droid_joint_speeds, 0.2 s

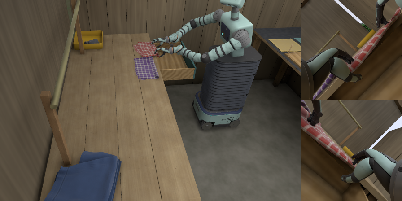R joints 48 52 -51 89 -13 -47 107, 685 -255 796, 67 0 -74, 74 0 67, 55, tips 13 10 105, 17 87 105, 4 67 105. L joints 65 5 -56 59 -18 -57 101, 684 -88 793, 66 -11 -75, -74 12 -66, 45, tips 13 -11 104, 17 -68 105, 3 -70 105. Torso joints 170. Base. Camera 1062 1789 1893, -13 -74 -66, -99 14 4

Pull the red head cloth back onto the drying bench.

[0.03, 0.00, 0.00, -0.02, 0.04, 0.01, -0.03, 0.39, 0.000, 0.011, 0.000, 0.000, 0.000, 0.000, 0.000, -0.015, 0.000, 0.04, -0.02, 0.01, -0.05, 0.01, 0.02, -0.01, 0.54, 0.000, -0.011, 0.000, 0.000, 0.007, 0.000, 0.000, 0.012, 0.000, 0.000, 0.000, 0.000, 0.00]
